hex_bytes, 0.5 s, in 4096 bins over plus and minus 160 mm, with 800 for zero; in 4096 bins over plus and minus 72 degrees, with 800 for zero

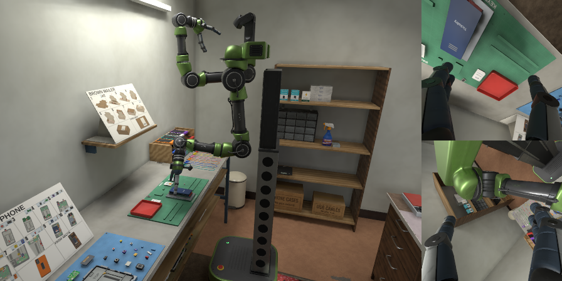R 3 -67 1771, 66 71 27, -61 70 -37, 126, tips 0 -75 146, 12 74 147, -12 74 147. L -193 708 1333, -20 98 2, 22 7 -97, 126, tips 0 75 145, 12 -74 147, -12 -74 147. Base. Camera 1694, 1 31 95, 100 -2 0

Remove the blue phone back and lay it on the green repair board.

8137CF8227FD7FF8000008008008008008008008008008008207FE7EC7FB7F88010008008008008008008008008008008FD68C7C2
